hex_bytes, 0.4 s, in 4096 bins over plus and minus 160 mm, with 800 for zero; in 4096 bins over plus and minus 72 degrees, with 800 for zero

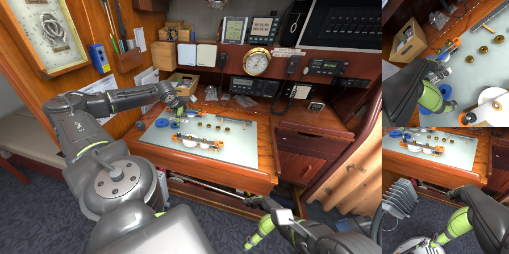R 155 464 165, -51 86 5, 29 12 95, 96, tips 15 -12 123, 21 106 124, 4 106 125, -13 107 122, -28 104 102. L -47 443 616, 0 100 0, -30 0 -95, 60, tips 15 -9 125, 24 -84 125, 7 -84 126, -10 -41 66, -21 -39 59. Base. Head 59 38. Camera 527, 0 62 78, 100 0 0

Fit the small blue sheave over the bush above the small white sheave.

8008008008008008000008008008008008008008008008008008008008008008005FE70F9B78008008005FA800800800800800800800800800800800800800800800800800800800800
